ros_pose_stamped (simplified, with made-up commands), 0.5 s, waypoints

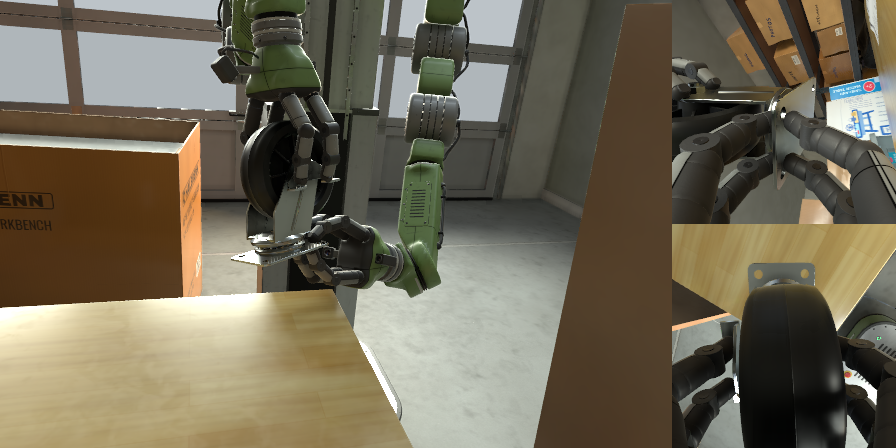R 509 -188 1011, 22 11 -97, -85 -48 -24, 60, tips 18 -40 146, 18 36 146, -18 37 146, -18 -46 147. L 524 -165 916, 38 -85 38, 43 -20 -88, 0, tips 19 6 146, 18 -10 147, -18 -9 147, -18 7 146. Camera 1105 -303 1183, -89 27 -37, 26 96 8
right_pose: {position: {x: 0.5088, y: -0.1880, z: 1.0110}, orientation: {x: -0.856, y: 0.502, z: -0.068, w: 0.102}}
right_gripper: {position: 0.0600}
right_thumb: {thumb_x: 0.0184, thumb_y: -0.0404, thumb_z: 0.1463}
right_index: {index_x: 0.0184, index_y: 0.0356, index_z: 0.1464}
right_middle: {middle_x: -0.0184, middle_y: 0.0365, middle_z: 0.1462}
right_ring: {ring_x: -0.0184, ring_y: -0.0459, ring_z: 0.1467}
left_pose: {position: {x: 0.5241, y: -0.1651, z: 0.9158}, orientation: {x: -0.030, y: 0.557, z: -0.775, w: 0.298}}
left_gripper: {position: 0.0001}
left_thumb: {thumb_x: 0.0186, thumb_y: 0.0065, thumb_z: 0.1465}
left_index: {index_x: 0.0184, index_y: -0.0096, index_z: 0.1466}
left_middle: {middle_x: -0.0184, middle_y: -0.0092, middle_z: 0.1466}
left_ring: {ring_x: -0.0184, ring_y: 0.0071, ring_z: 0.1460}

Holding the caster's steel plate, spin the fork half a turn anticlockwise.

right_pose: {position: {x: 0.5081, y: -0.1890, z: 1.0132}, orientation: {x: -0.855, y: 0.505, z: -0.070, w: 0.098}}
right_gripper: {position: 0.0454}
right_thumb: {thumb_x: 0.0184, thumb_y: -0.0082, thumb_z: 0.1375}
right_index: {index_x: 0.0184, index_y: -0.0085, index_z: 0.1287}
right_middle: {middle_x: -0.0184, middle_y: -0.0084, middle_z: 0.1286}
right_ring: {ring_x: -0.0184, ring_y: 0.0030, ring_z: 0.1308}
left_pose: {position: {x: 0.5239, y: -0.1643, z: 0.9168}, orientation: {x: -0.030, y: 0.554, z: -0.777, w: 0.299}}
left_gripper: {position: 0.0093}
left_thumb: {thumb_x: 0.0186, thumb_y: 0.0108, thumb_z: 0.1456}
left_index: {index_x: 0.0184, index_y: -0.0148, index_z: 0.1459}
left_middle: {middle_x: -0.0184, middle_y: -0.0144, middle_z: 0.1458}
left_ring: {ring_x: -0.0184, ring_y: 0.0117, ring_z: 0.1455}
